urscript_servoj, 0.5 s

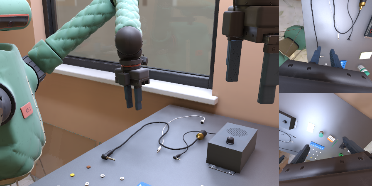R joints -15 127 25 92 125 -95 16, 682 -565 1239, 0 0 -100, 0 -100 0, 110. L joints 130 17 -106 119 119 -68 134, 525 -131 1049, 7 -5 -100, 66 -75 8, 30. Torso joints 524. Camera 471 -983 1361, 8 95 -30, 100 -8 0
servoj([-0.2537, 2.2107, 0.4365, 1.5971, 2.1889, -1.6516, 0.2770]) # right
rq_move(0) # right
servoj([2.2659, 0.2907, -1.8449, 2.0806, 2.0717, -1.1851, 2.3467]) # left
rq_move(185) # left
set_torso([0.524])

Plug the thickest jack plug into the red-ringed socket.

servoj([-0.2555, 2.2140, 0.4382, 1.5954, 2.1906, -1.6518, 0.2779]) # right
servoj([2.3039, 0.1255, -1.8801, 2.1786, 2.0112, -1.0027, 2.7738]) # left
